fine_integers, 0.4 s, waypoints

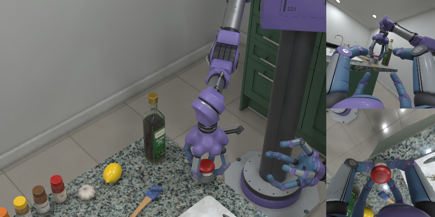R 752 -343 67, 0 1 -100, 91 -41 -1, 55, tips 0 -37 178, 38 0 178, 0 37 178, -36 0 178. L 686 -101 50, 22 -87 43, -53 27 81, 100, tips 0 59 178, 60 0 179, 0 -60 179, -59 0 179. Camera 1925 -311 1360, -74 -11 -66, -13 99 -2
75228,-34307,6674,-26363,-16957,15,5451,0,-3667,17836,3791,12,17826,27,3744,17808,-3623,-2,17789,68606,-10106,5037,11361,-1240,6279,10008,0,5948,17839,5962,-41,17869,26,-6020,17900,-5919,4,17896

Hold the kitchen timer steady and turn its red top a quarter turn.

75226,-34303,5100,-26374,-16979,21,3955,100,-1361,16735,374,-141,16114,162,442,16105,-439,-140,16093,68600,-10098,5038,11358,-1240,6278,10068,0,5959,17836,6002,-40,17875,38,-6033,17892,-5927,-38,17883
